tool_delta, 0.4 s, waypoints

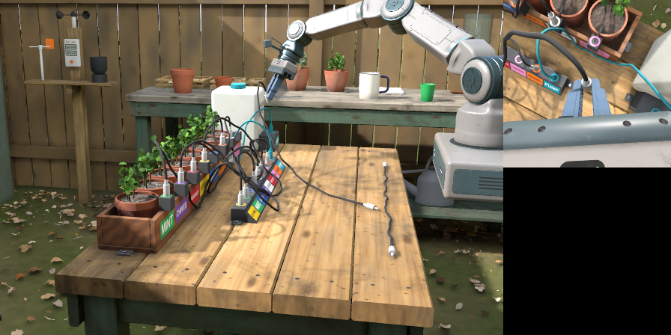R 61 264 1969, -44 88 -17, -36 -1 93, 12. Base. Camera 487, 0 25 97, 100 -1 0

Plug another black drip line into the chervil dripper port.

R546505561487528517488 B500500500
